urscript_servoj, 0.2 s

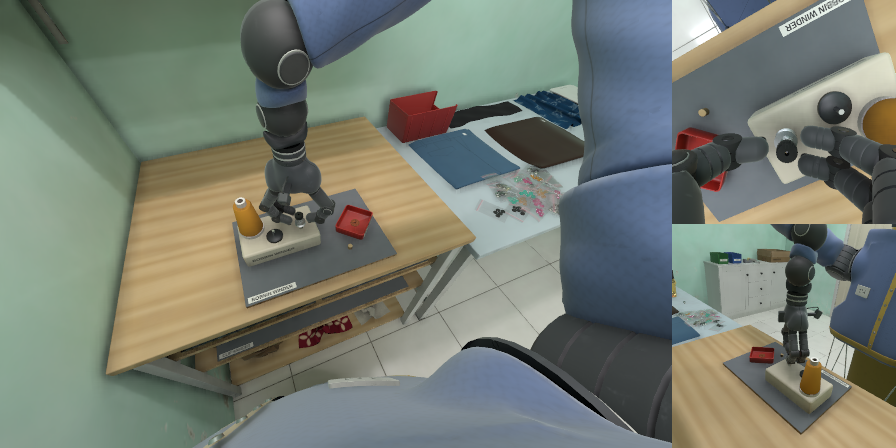R joints 123 23 -112 133 -64 16 130, 523 -26 93, 1 1 -100, 38 93 1, 29, tips 0 -26 158, 15 25 160, -15 25 160. Torso joints 516. Camera 129 -21 547, 61 -14 -78, -23 -97 0
servoj([2.1471, 0.4057, -1.9524, 2.3227, -1.1111, 0.2831, 2.2691])
rq_move(207)
set_thumb([0.000, -0.026, 0.158])
set_index([0.015, 0.025, 0.160])
set_middle([-0.015, 0.025, 0.160])
set_torso([0.516])

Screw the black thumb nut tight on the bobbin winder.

servoj([2.1592, 0.4005, -1.9660, 2.3164, -1.1022, 0.2940, 1.8451])
set_thumb([0.000, -0.027, 0.159])
set_torso([0.515])
